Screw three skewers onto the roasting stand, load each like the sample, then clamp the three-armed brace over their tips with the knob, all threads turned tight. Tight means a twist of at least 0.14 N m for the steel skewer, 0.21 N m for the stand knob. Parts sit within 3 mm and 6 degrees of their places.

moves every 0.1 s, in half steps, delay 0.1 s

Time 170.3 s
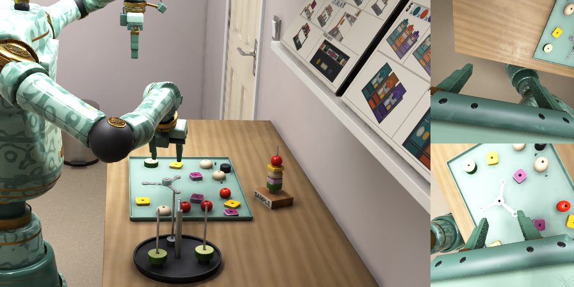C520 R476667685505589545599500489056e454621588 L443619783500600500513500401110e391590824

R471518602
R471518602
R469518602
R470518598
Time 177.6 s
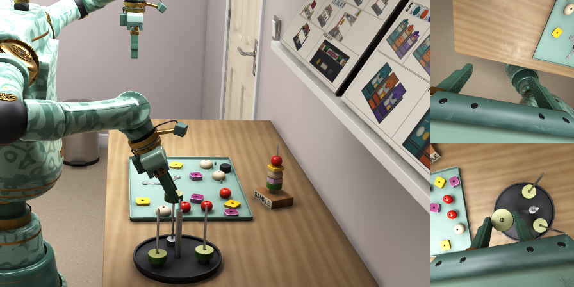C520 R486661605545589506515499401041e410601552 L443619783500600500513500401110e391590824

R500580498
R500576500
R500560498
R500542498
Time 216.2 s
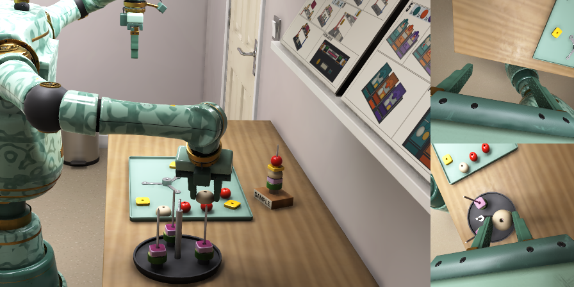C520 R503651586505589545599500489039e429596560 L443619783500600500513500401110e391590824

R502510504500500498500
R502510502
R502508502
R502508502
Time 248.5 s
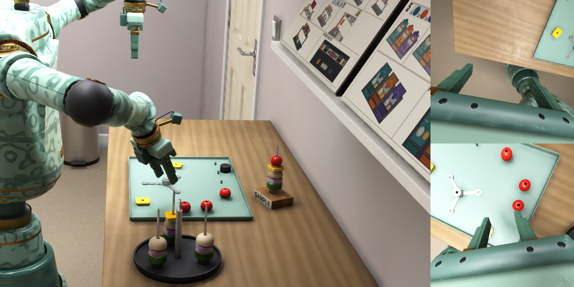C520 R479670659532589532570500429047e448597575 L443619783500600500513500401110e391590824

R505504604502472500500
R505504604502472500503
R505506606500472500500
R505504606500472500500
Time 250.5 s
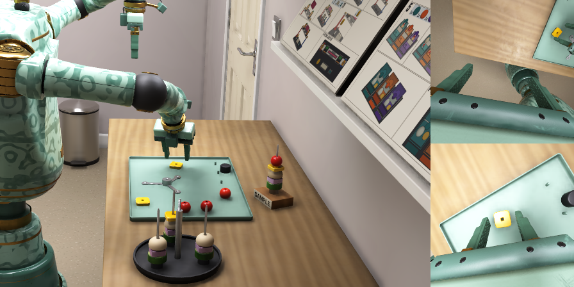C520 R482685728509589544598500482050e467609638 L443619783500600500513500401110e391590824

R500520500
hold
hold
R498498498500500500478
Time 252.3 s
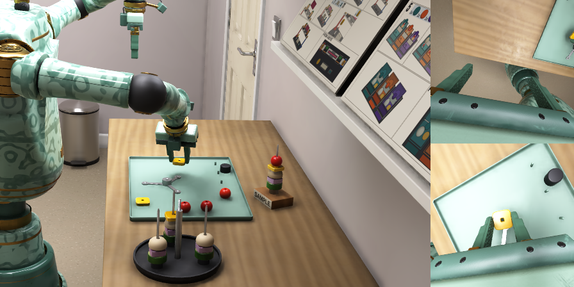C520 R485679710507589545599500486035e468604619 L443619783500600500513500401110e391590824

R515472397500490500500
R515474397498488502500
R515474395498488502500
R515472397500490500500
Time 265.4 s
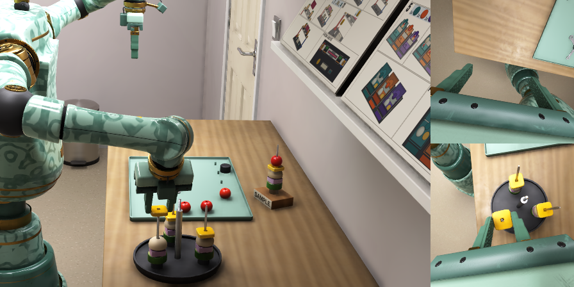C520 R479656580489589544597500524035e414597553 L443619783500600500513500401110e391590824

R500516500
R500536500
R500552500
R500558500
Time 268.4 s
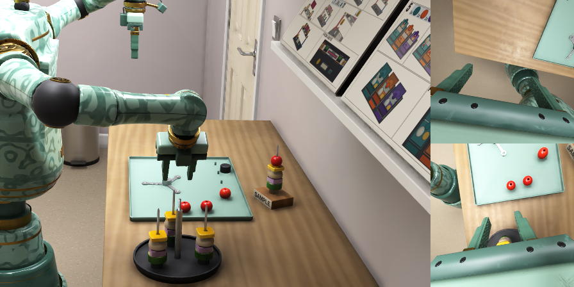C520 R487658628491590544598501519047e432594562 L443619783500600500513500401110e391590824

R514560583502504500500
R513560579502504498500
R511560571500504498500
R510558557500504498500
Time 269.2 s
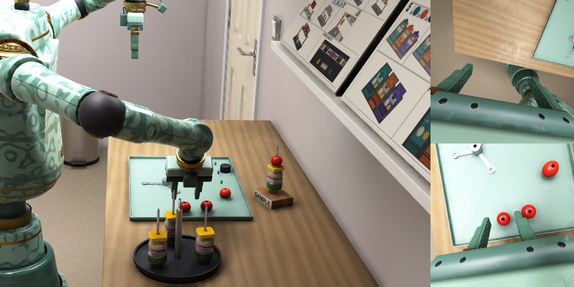C520 R491681652493589544599501515047e450604578 L443619783500600500514500401110e391590824

hold
hold
R502514500
R502528500
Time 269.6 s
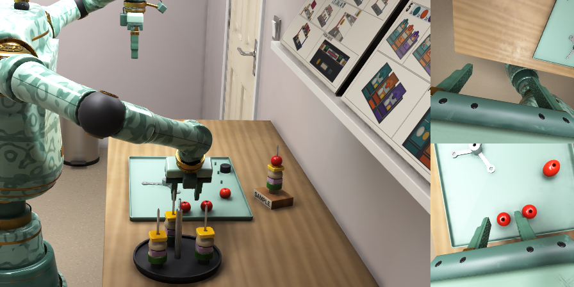C520 R491682652493589545599500515047e450604578 L443619783500600500513500401110e391590824

R500532500
R500526500
R500514498
R498504500502500498500
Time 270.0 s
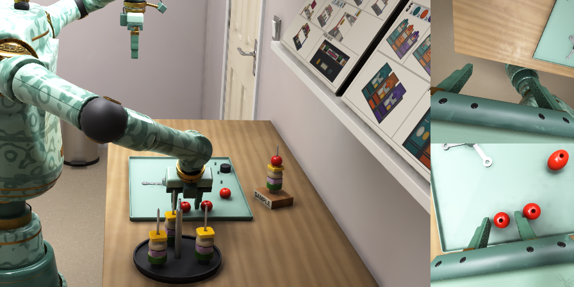C520 R491688652493589545599501515047e451608580 L443619783500600500513500401110e391590824

hold
hold
hold
R500498498500500500477
hold
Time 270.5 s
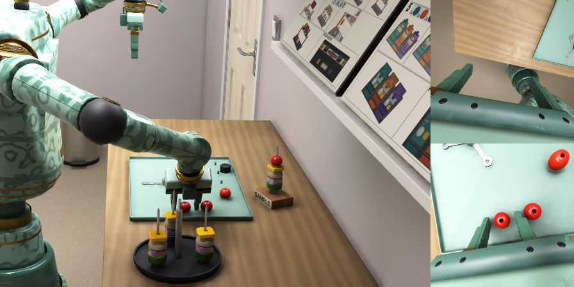C520 R491689652494589545599499515047e451608579 L443619783500600500513500401110e391590824

hold
R500500500
hold
hold
R500472498500500500490
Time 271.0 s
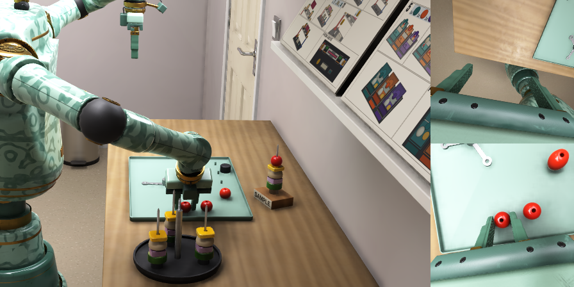C520 R491689652494589545599499515030e450608579 L443619783500600500513500401110e391590824

R501444490
R506428464
R510426435500500502500
R514436415
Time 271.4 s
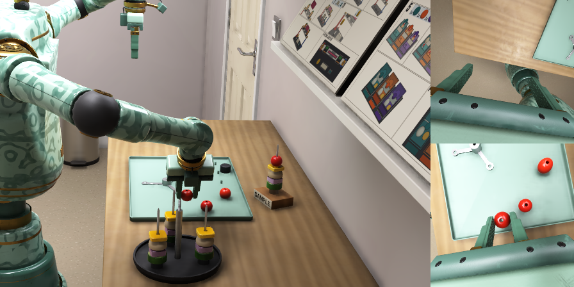C520 R492676647494589545599499515030e448603576 L443619783500600500513500401110e391590824

R518448405
R517452401
R518454403
R517454401
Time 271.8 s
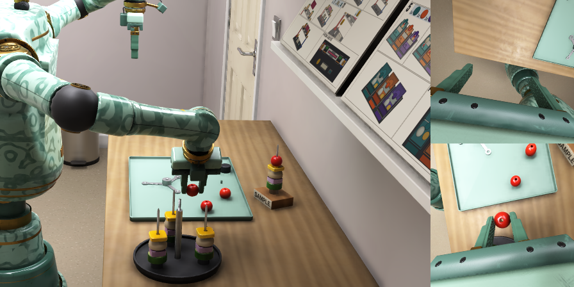C520 R496664623493589545599500514030e438597566 L443619783500600500513500401110e391590824

R519452398
R519454400e485476491
R518456403e494476496
R518458405e498486500
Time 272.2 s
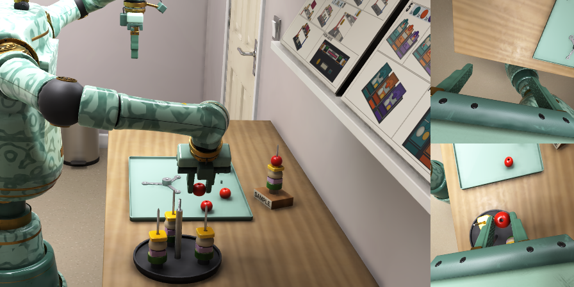C520 R500655604493589546599500514030e435594564 L443619783500600500513500401110e391590824

R516466411498500500500
R512486437
R507504461
R503508482
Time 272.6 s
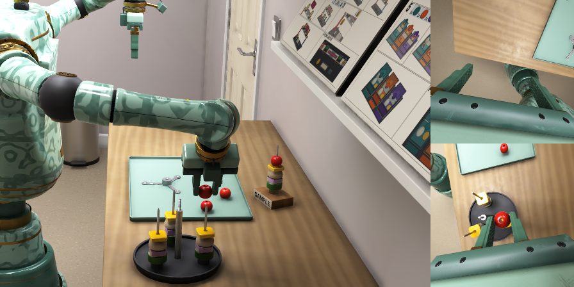C520 R503650588493589545599500514030e435592564 L443619783500600500513500401110e391590824

hold
hold
hold
R502500500
R502506500
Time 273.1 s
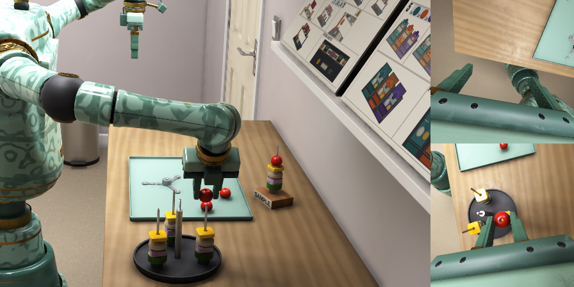C520 R503650586493589545599500514030e435592564 L443619783500600500513500401110e391590824

R502510500
R502510500500500498500
R502510500
R500510498
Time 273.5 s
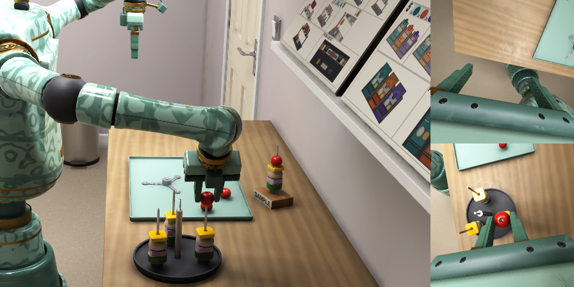C520 R504652586494589545599500515030e436593565 L443619783500600500513500401110e391590824

R500510500
R498510500
R498508500
R500506498
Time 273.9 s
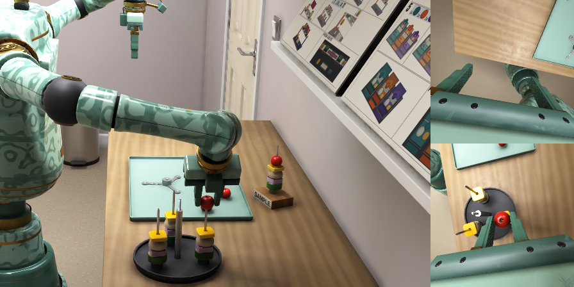C520 R504655586494589545599500515030e436594565 L443619783500600500513500401110e391590824

hold
hold
R500514500
R500530500
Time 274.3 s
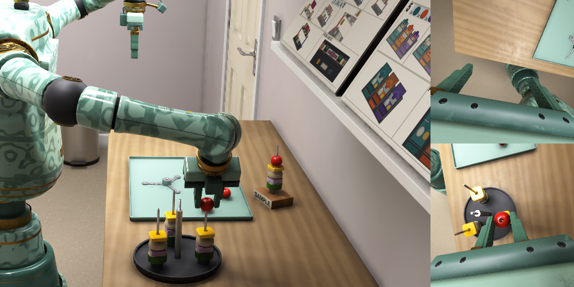C520 R504655586494589545599500515030e436594565 L443619783500600500513500401110e391590824

R500544500
R500550498
R500540498
R500528500
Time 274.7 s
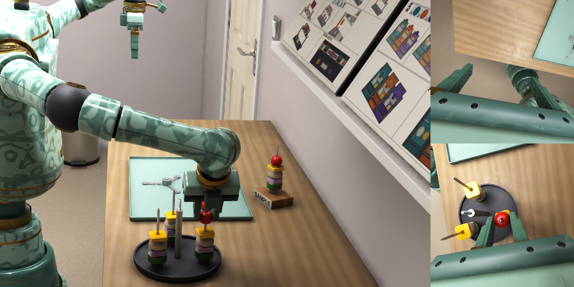C520 R504664586493589545599500515030e438598566 L443619783500600500513500401110e391590824

R500514500
R500504498500500500515
R500504498500500500513
hold
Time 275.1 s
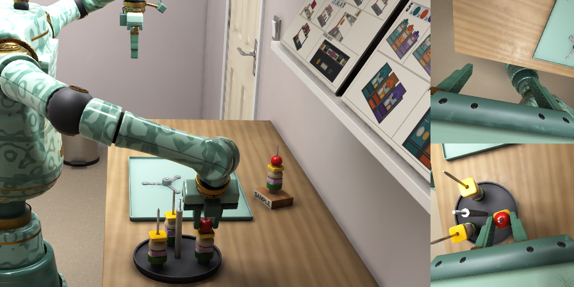C520 R504668586494589545599500515038e438599566 L443619783500600500513500401110e391590824

hold
hold
hold
hold
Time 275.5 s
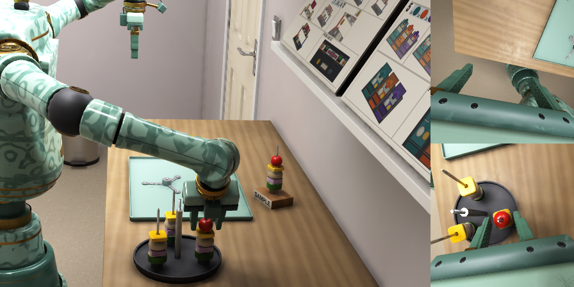C520 R504668586494589545599500515043e438600566 L443619783500600500513500401110e391590824

R498472504
R499448514500500502500
R499458550
R500482586
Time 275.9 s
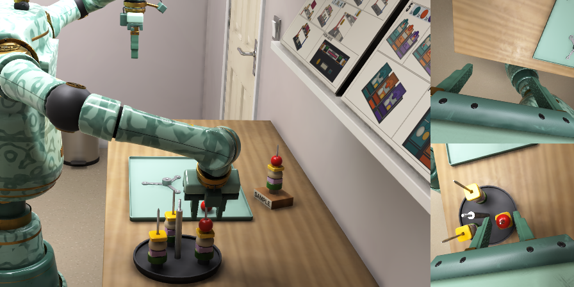C520 R504662589493589545599500514043e437597566 L443619783500600500513500401110e391590824

R501506602e511492509
R499520604e523500516
R499526606500500500500
R499528606
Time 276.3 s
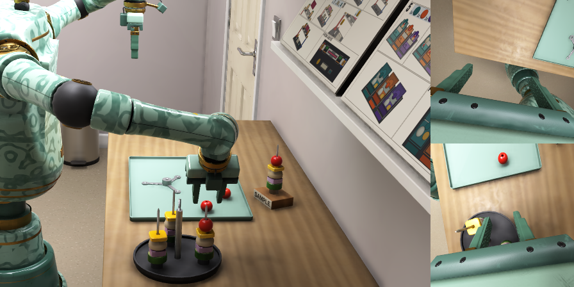C520 R504664611493589545599501515043e440596568 L443619783500600500513500401110e391590824

R499528606
R499528606500500500503
R499528606
R501530602
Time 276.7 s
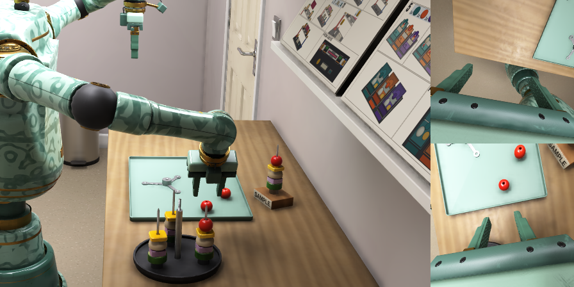C520 R504670635493589544599501515046e448599575 L443619783500600500513500401110e391590824

R500534594
R499538580
R499540550
R499538522
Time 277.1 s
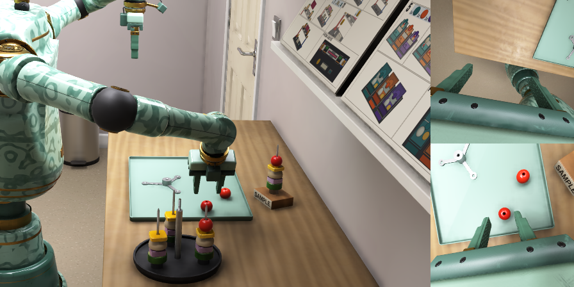C520 R504677654492589544599501515046e455603585 L443619783500600500513500401110e391590824

R500522506
hold
R498500500
hold
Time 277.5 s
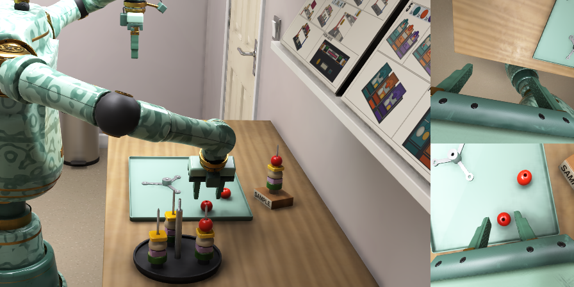C520 R504682656493589544599501515046e457606588 L443619783500600500513500401110e391590824

R500502498
R500514500
R500528500
R500530500
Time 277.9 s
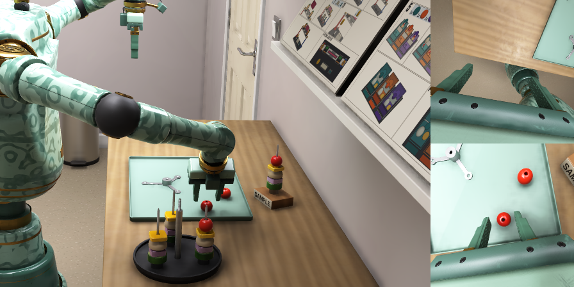C520 R504684656493589544599501515046e457607588 L443619783500600500513500401110e391590824

R500526500502500498500
R500514500
hold
hold
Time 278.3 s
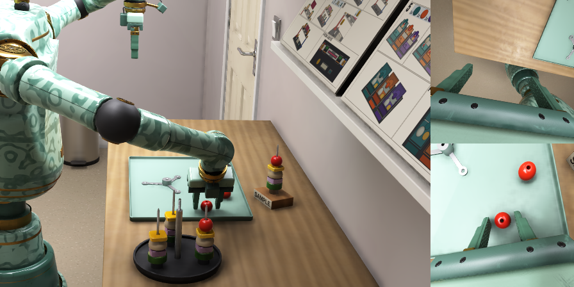C520 R504689656493589545599500515046e457611589 L443619783500600500513500401110e391590824

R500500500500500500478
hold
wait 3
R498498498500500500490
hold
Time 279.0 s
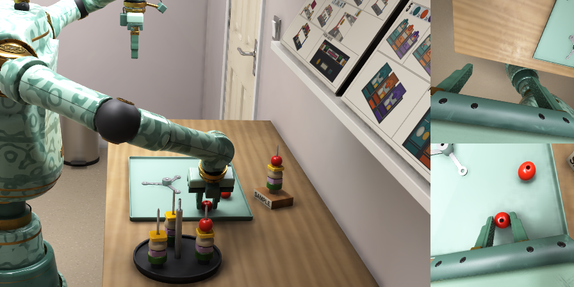C520 R505689656493589545599500515030e457611589 L443619783500600500513500401110e391590824

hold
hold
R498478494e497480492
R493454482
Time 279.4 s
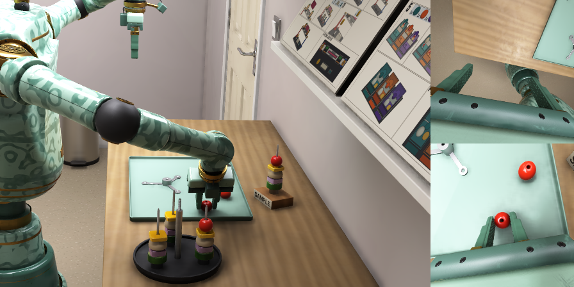C520 R504687655494589545599500515029e457609588 L443619783500600500513500401110e391590824

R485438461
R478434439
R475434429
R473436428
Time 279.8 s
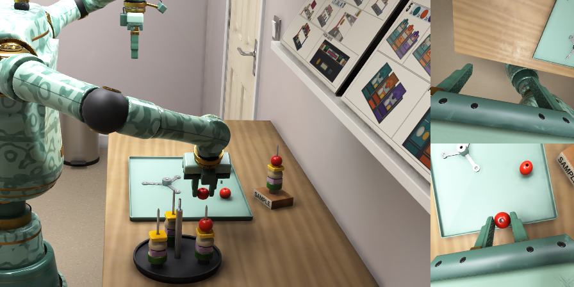C520 R501674645494589545599499515030e452603580 L443619783500600500513500401110e391590824

R473434428
R473434428
R473436426
R471440422
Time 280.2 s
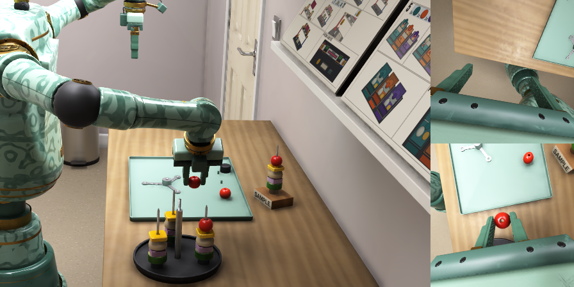C520 R496660629494589545599499515029e440596568 L443619783500600500513500401110e391590824

R470448418
R470456414
R468468408
R468480406
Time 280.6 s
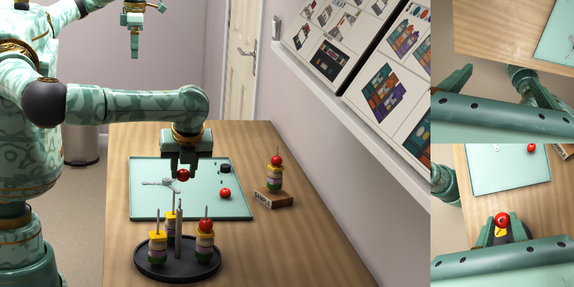C520 R489649611494589546599499515029e428594559 L443619783500600500513500401110e391590824

R468488404
R468494404
R468500410
R471504420
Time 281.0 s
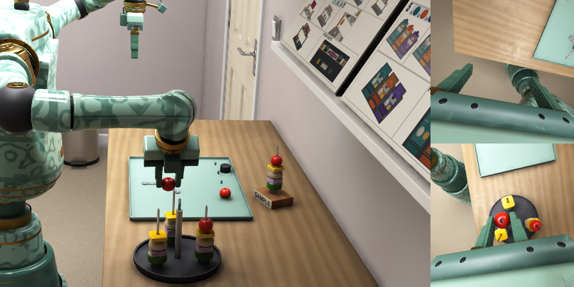C520 R482647590494589546599499515029e416595554 L443619783500600500513500401110e391590824

R480512445
R490518471
R497514486
hold
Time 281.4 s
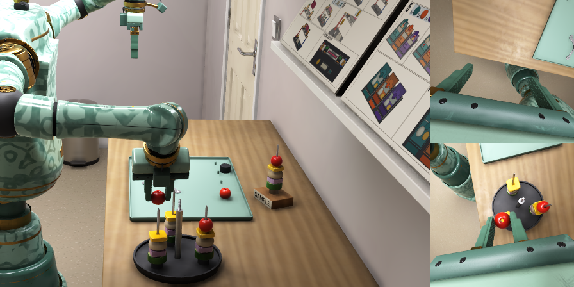C520 R478650580493589545599500515029e410597552 L443619783500600500513500401110e391590824

hold
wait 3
R500502502
R500508504
R500510504498500500500
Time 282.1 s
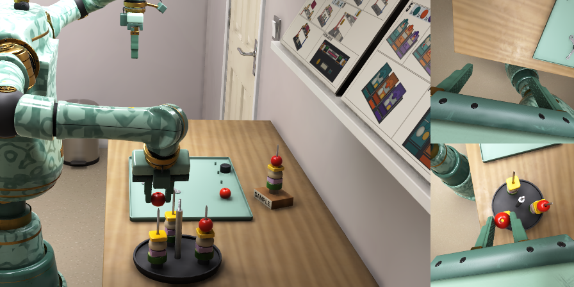C520 R479651580493589545599500515029e410597552 L443619783500600500513500401110e391590824

R500510502
R500510500
R500512500
R500512498
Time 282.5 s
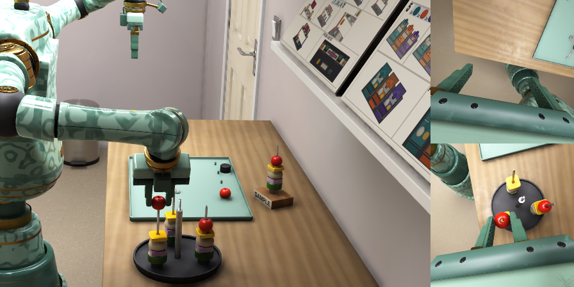C520 R479653580493589544599500515029e411597553 L443619783500600500513500401110e391590824

R500510498
hold
hold
R498514500
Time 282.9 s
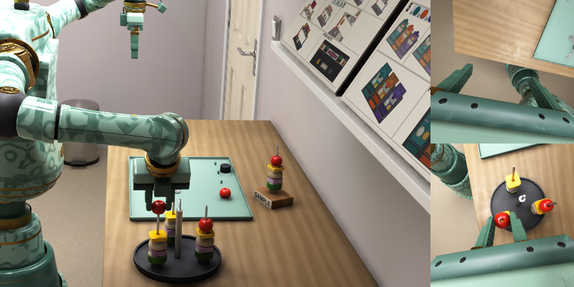C520 R479655580493589545599500515029e411597553 L443619783500600500513500401110e391590824

R500532500
R500544500
R500550500
R500544500
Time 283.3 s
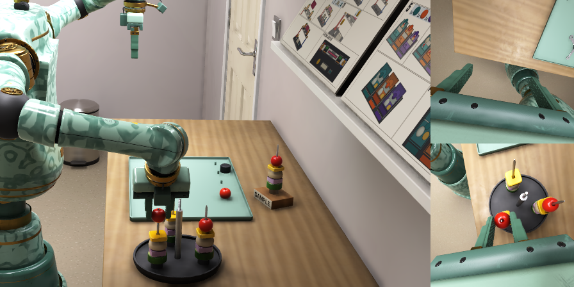C520 R479661580493589545599500515029e412598553 L443619783500600500513500401110e391590824

R500530500
R500514500500500498500
R500506498500500498514
hold
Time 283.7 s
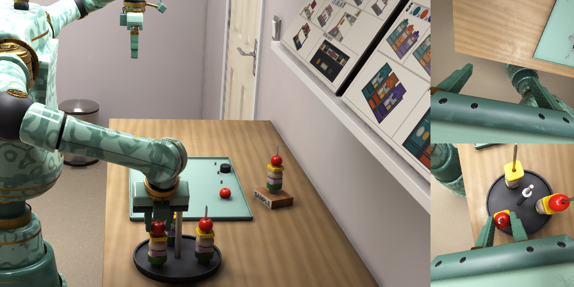C520 R479667580494589545599499515029e413599553 L443619783500600500513500401110e391590824

R500506500
hold
hold
hold
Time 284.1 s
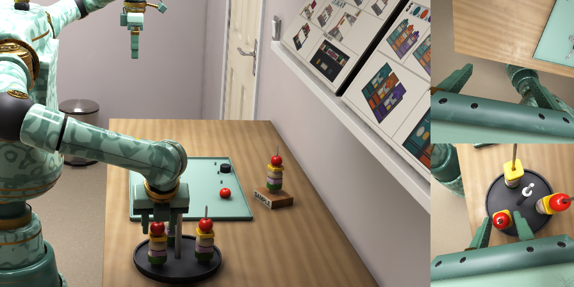C520 R479668580494589545599499515043e413599553 L443619783500600500513500401110e391590824

hold
R500472500
R500444504500502502500
R505424520500510502500
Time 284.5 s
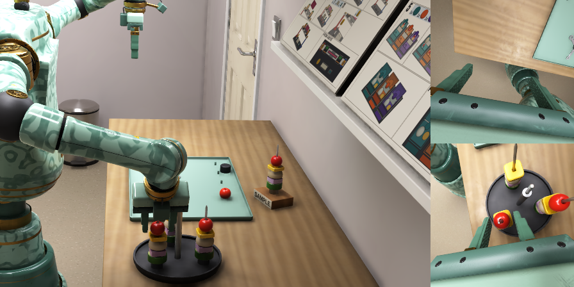C520 R479666580494589545599499515043e412599553 L443619783500600500513500401110e391590824

R515420541500518502500
R526444566500528502500
R536474588500538500500
R539492598500544500500
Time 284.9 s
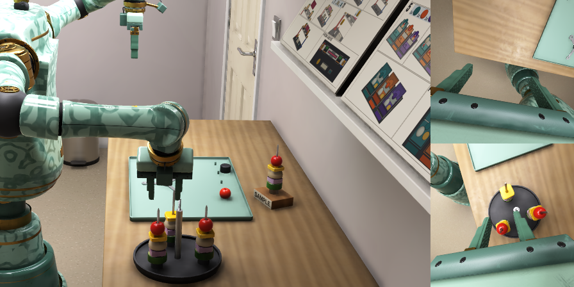C520 R484651592501589545600500497043e413597553 L443619783500600500513500401110e391590824

R539500600502546500500
R541506600502544498500
R541514598500544498500
R538522596500546500500e558492526
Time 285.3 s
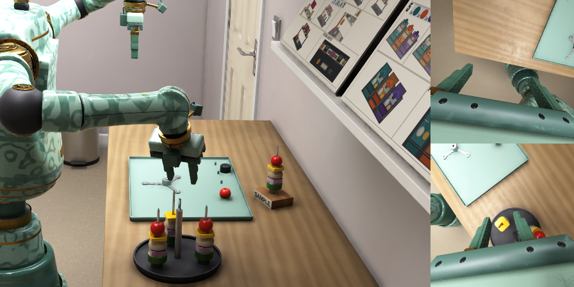C520 R493651613516590541593500464043e422596557 L443619783500600500513500401110e391590824

R538528596502546500500
R538532596502544498500
R538538594500544498500
R538540592500546498500
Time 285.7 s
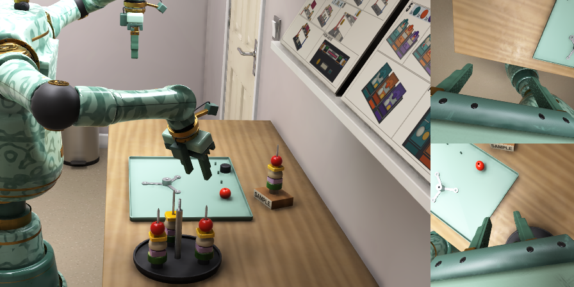C520 R500657632527590535578500438043e434596563 L443619783500600500513500401110e391590824

R536540592502544498500
R536538592502544498500
R536538590500544498503
R534540590500544498500
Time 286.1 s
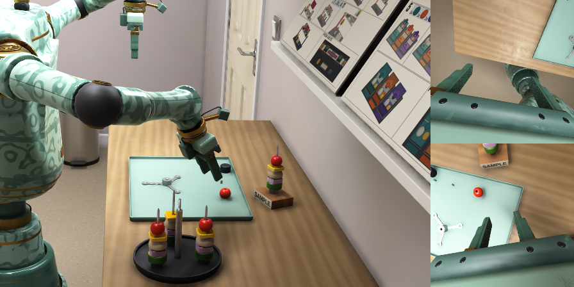C520 R508665652538589524553500415043e451599579 L443619783500600500513500401110e391590824

R532540586500542498500
R529544578500538500500
R524546567500532500500e532526594
R515544541500520498500
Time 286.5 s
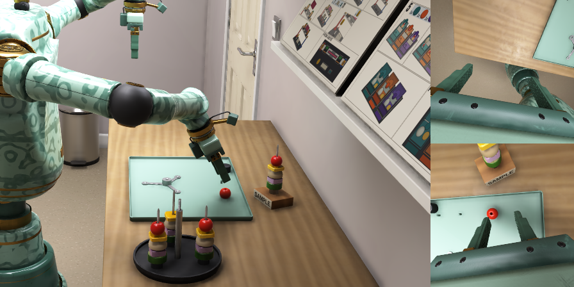C520 R516674670543590511524500403046e463605601 L443619783500600500513500401110e391590824

R505538518500510498500
R500524504
hold
hold
